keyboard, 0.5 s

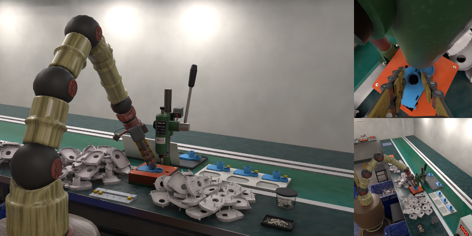R -89 515 1620, 45 89 12, 24 1 -97, 36. Base. Camera 596, 1 20 98, 100 -3 0

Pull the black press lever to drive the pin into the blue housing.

> a12 r26 s4 j1 z40
